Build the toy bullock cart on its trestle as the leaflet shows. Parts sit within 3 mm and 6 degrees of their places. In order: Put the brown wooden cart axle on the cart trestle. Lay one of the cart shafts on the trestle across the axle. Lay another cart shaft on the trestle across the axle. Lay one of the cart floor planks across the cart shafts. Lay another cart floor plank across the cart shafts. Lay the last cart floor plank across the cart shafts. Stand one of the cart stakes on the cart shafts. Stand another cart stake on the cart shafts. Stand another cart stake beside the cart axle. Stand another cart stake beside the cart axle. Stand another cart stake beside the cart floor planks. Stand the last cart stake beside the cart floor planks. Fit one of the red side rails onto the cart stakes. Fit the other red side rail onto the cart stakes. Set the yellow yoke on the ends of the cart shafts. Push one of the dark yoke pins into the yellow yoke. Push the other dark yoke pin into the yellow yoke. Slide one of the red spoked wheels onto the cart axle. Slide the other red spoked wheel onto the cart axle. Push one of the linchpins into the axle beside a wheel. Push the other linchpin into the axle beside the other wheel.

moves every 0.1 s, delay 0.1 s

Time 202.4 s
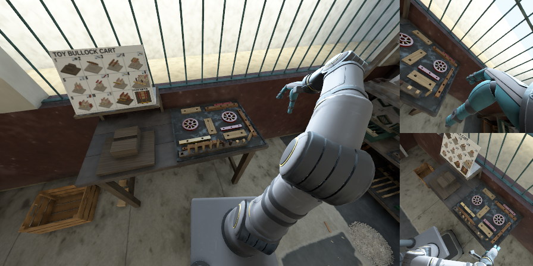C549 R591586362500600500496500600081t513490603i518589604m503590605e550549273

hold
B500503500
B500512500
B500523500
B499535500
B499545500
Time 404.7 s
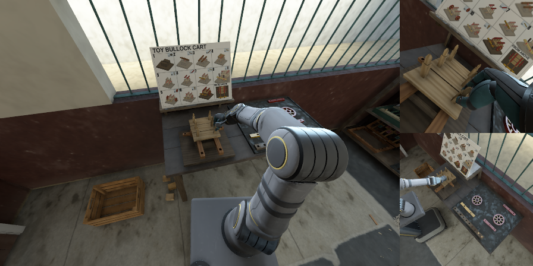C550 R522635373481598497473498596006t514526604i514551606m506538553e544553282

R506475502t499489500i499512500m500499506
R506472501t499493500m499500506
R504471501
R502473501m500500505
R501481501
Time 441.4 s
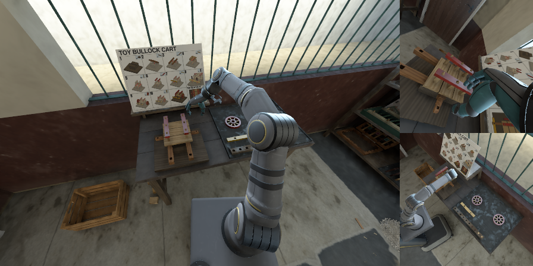C550 R493612377498600501400498508049t512509604i517570605m504570605e542560301

R549515504499522499500
R547517504500521500500
R546518504500521500500
R545520504500521500500
R544521504499522500500
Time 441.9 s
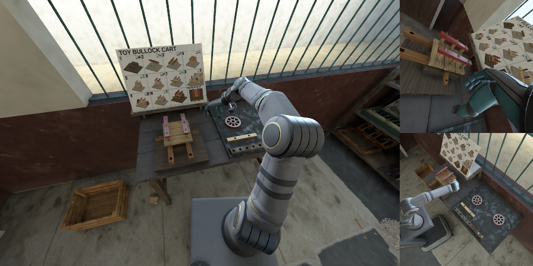C550 R516618379499600501409499541049t512509604i517570605m504570605e547556293

R543523503500522499500
R543524503500522499500
R542527503500521499500
R542528504500521500500
R542530504500521500500
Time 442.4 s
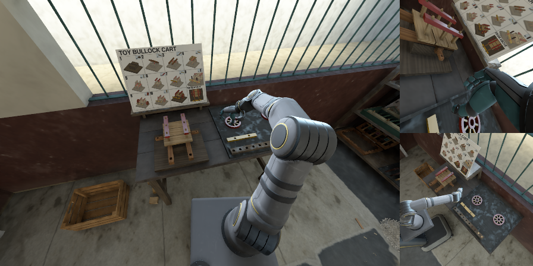C550 R537630381500600500430499572049t512509604i517570605m504570605e550555291

R544531504500522500500
R545533504500522500500
R545535503499521499500
R540539503499519499500
R531541502500517499500
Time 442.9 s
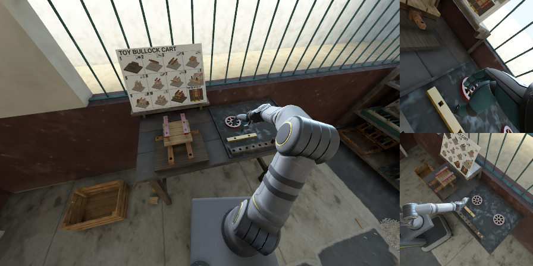C550 R557644382499600500458500591049t512509604i517570605m504570605e556558294

R520538502500514500500
R510531501501510500500
R504519500500506500500
R501509500
hold
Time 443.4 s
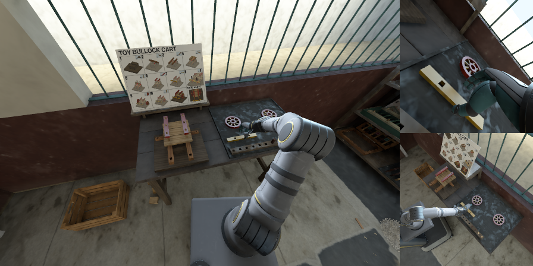C550 R566659383499600500476500597049t512509604i517570605m504570605e561564299

hold
hold
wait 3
R500506500t501504500i500497500m500497500
R500513500501500499500t501506500i500495500m500495500
R500516500
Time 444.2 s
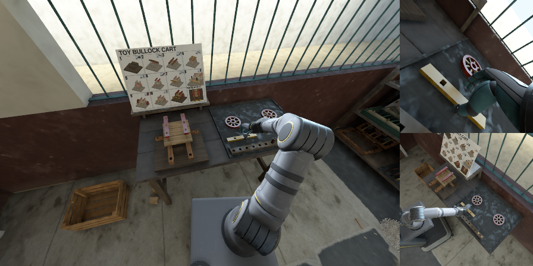C550 R566661383500600500477500597046t512510604i517569605m504569605e561564299

R500513500t500505500i501495500m500495500
R500507501t500504500i501495500m500495500
Rt500504500m500495500
Ri500495500m500495500
R500500500t500503500i500496500m500495500
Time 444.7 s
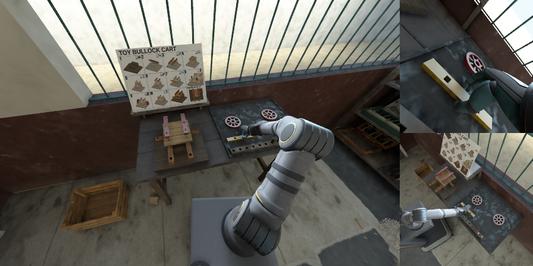C550 R566666383500600500477500597032t513517604i518561605m504561605e564567301

Rt500503500i500496500m500495500
Rt500503500i500495500m499495500
Rt500503500m499495500
Rt500503500i500496500m500495500
Rt499499500i500495500m500499500
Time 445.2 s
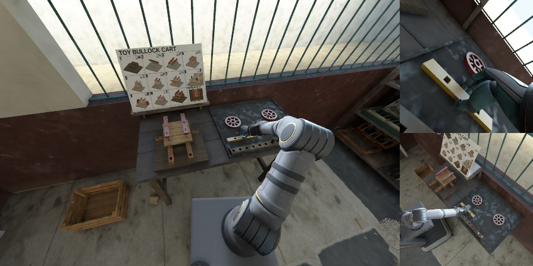C550 R566666383500600500477500597023t513520604i518556605m503555606e564567301

hold
Rt500505499i499498499m500498499
Rt501512497i499496498m500496498
Rt501517496i499494497m500494498
R500499500t501514497m500495498
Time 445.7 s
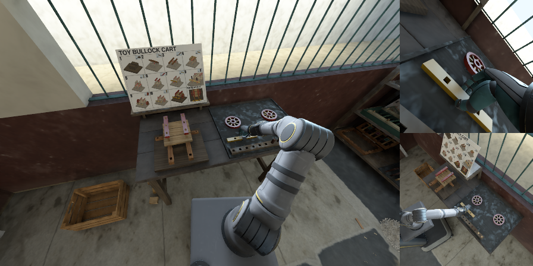C550 R566666383500600500477500597020t513521604i517553605m503553605e564567301

R500494500i500492498
R500489500
R500485500
R501486500
R500490500
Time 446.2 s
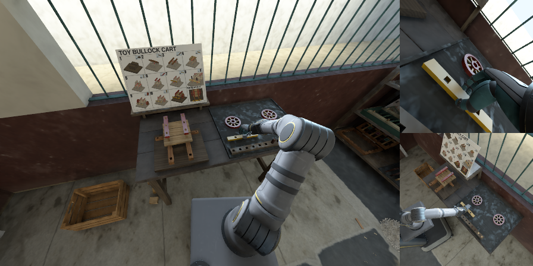C550 R566662383500600501478500597019t513521604i518553605m503553605e563565300

R500495500
hold
hold
hold
R497485500
R491470499
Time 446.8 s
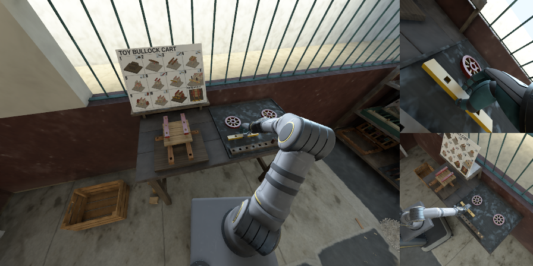C550 R566660383500600500477500597019t513521604i518553605m503553605e561564299

R478459496
R466457494
R456456492
R451457490
R450457489
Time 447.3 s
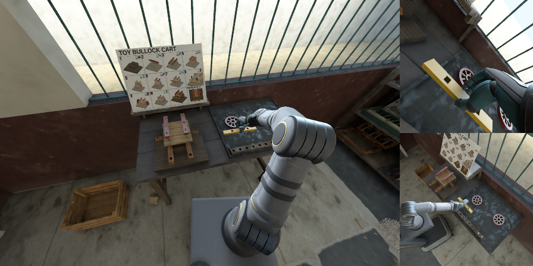C550 R555644381500600501478499597019t513521604i518553605m503553605e550555292

R450458488
R450459487
R449462485
R447466482
R446472478
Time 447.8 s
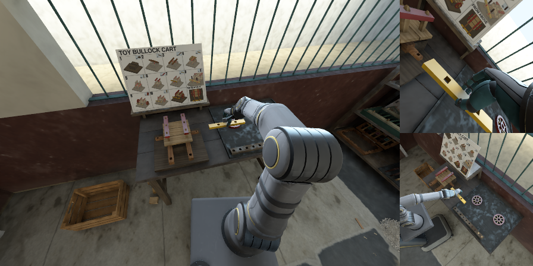C550 R532626375501600501477499597019t513521604i518553605m503553605e539548278

R444480473
R444487470
R445496467
R447503464500499500500
R449511461
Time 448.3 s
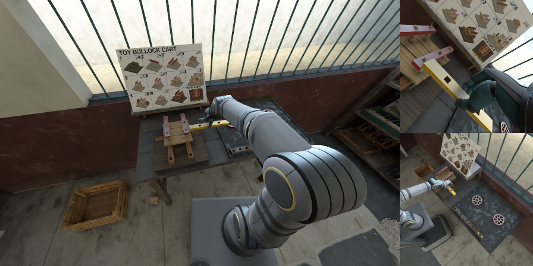C550 R507617363501600501477499597019t513521604i518553605m503553605e536546266

R451516460500499501500
R453519459500499501500
R454520459500498501500
R459523460
R465526465
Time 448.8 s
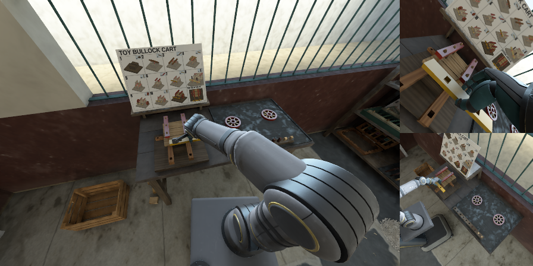C550 R487623347501600502476499597019t513521604i518553605m503553605e534546260

R476529476
R486528487499499501500
R495519495
R499509498
hold
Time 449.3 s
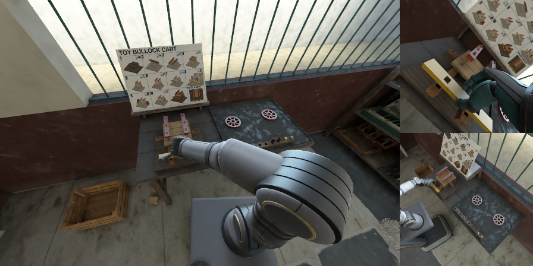C550 R475635335500600501474499597019t513521604i518553605m503553605e532546264

hold
hold
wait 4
R501499502
hold
hold
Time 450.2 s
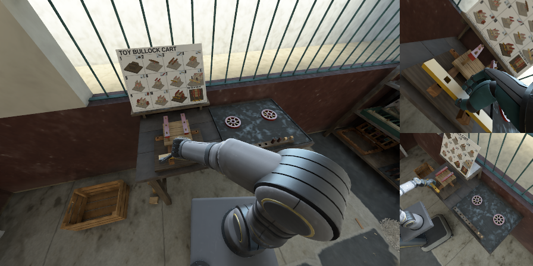C550 R475636335500600501474499596019t513521604i518553605m503553605e532547264

hold
R500503501
R500506501
R501509501
R501508501t499512497
R501507501
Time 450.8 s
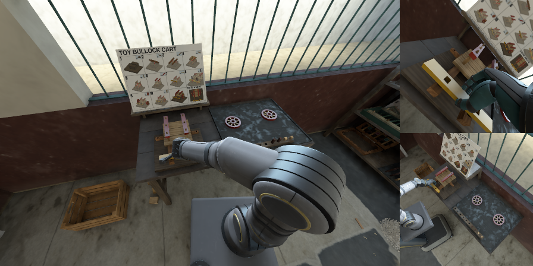C550 R474638335500600501474499597019t513521604i518553605m503553605e532547266

R500505501
R500504501
R501503500
hold
hold
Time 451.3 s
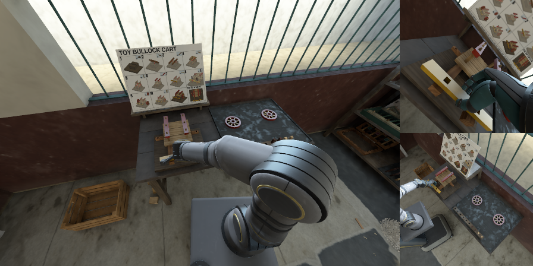C550 R474641335500600501474499596019t512521604i518553605m503553605e531547268

hold
R500500501500501500500t501506499i500496499m500497499
Rt500501500i500499500m500499500
Rt500499500i500501500m500501500
Rt500499500i500502500m500502500
Rt500498500i500503500m500503500
R501498500t500498500i500503500m500503500
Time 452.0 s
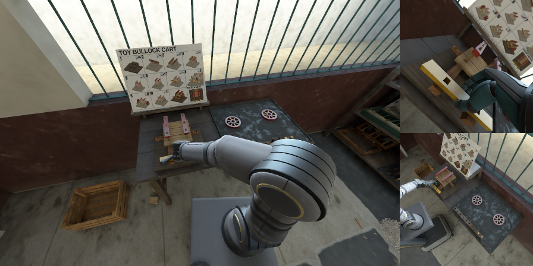C550 R474641335500600501475499597022t512519604i518554605m503554605e531547269

R501492500t500492500i500510500m500510500
R501485501t501489500i500514500m500514500
R501481501t501492500
R501480501
R501486500
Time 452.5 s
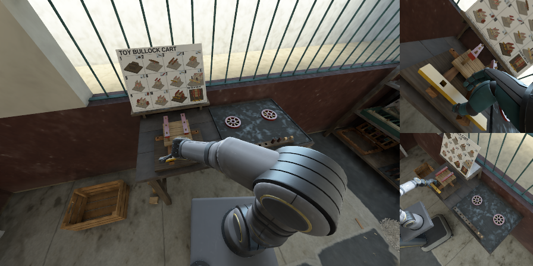C550 R475636335500600501475499597047t512510604i518569605m503569606e532547265

hold
hold
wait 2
Rt500498500i499503500m501495498
Rt500492501i498509501m501484491
Rt500485500i496515500m501469473
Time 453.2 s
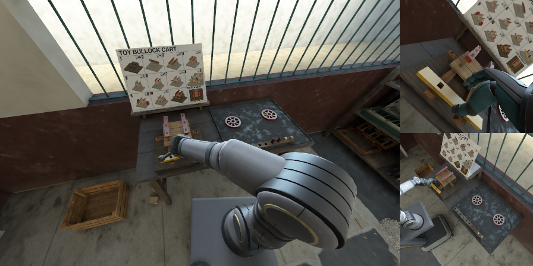C550 R475633335500600501475499597049t513508604i517571605m503568604e532546263

Rt500483499i496515499m501472466
Ri497510498m501483467
hold
Rm501499492
Rt500499500m500499497
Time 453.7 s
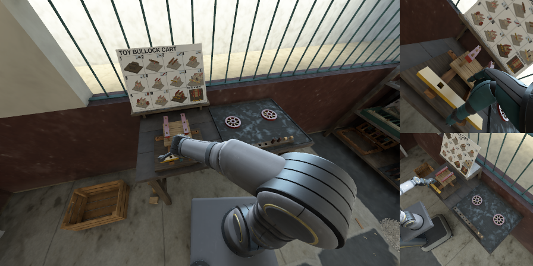C550 R475633335500600501475499597060t512491604i513588604m505537564e532546263

Rt500499500
Rm500500499
hold
Rm500500501
Ri501500500m500501511
Ri503501500m499514531
Ri504501500m498534540
Rm499547531
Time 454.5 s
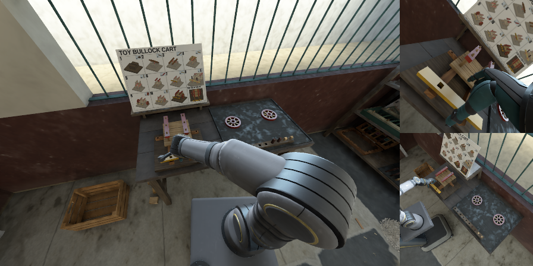C550 R475633335500600501475499597061t512490603i514589604m505537574e532546263

Ri502500500m500542514
Rm500525502
Rm500512499
Ri500498501m500501500
R502497502502502501500t500506501i500491501m500495500
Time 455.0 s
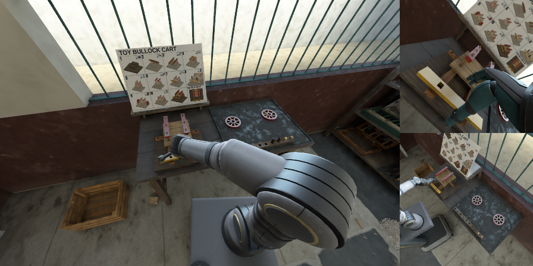C550 R475633335500600501475499597081t512489603i517589604m504588605e532546263

R504493504504507501500t500510501
R507492506507512501500t500508501m500495500
R511494508509515501500t500505500i500497500m500495500
R512497509510517501500t500504501i500497501m500498500
R513498510511518501500t500509501i500493501m500496500
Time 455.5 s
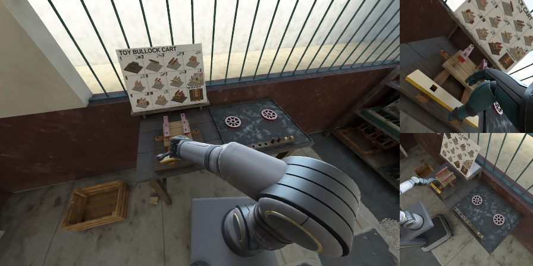C550 R477631337499600508486492599070t513498604i517580605m504582605e532546261

R512498510511519500500t500502500i500499500m500499500
R512498509511519500500t500498499i500501499m500499500
R512498508511519499500
R513499507511519498500
R513499506511519497500t500499500
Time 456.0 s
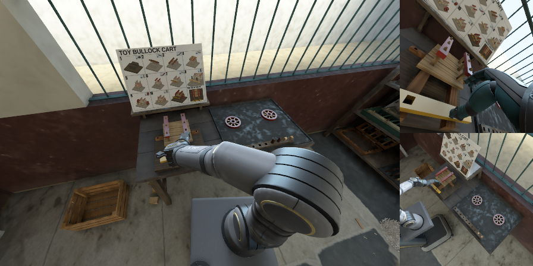C550 R482630341504597524515475596065t513501604i517578605m504579605e531547266

R514498505511518497500
R514498504511518496500
R515499504510517496500
R513502504508515496500
R510505503507513496500
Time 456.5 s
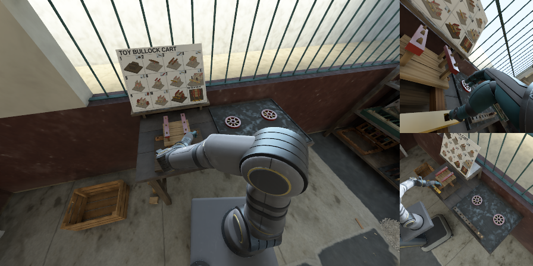C550 R488629344517591537539459582067t512500604i517578605m504579605e528549277

R506506502505509497500
hold
hold
hold
R501500500
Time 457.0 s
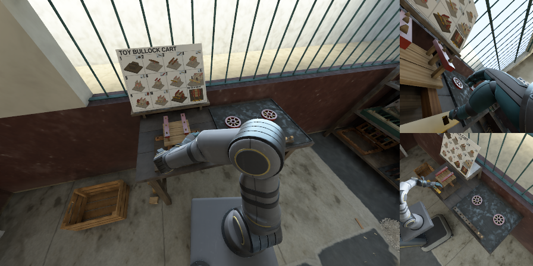C550 R491631345525588541547452574067t512500604i517578605m504579605e526552285

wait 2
R501501501
R501505501499500500500
R501510501
R501511501
R501509501
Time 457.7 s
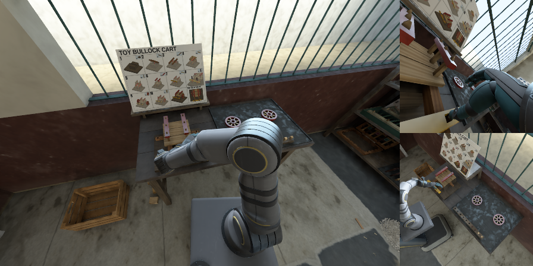C550 R491633345526588540547452574067t512500604i517578605m504579605e525552286

R501505500
R502503498
hold
hold
hold
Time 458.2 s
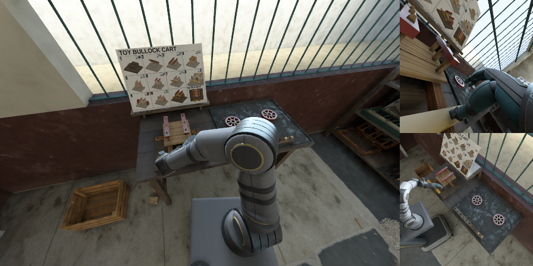C550 R491635344525588540547452574066t513501605i517578605m504579605e524553287

R501499500t500498500
R501494500
R501489500
R501486501
R500487501
R500491501
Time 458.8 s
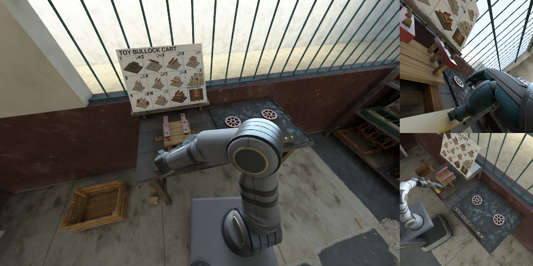C550 R492632344525588540547452574068t513499605i517578605m504579605e525552285

Rt500501500
hold
hold
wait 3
R492497498
R482494495
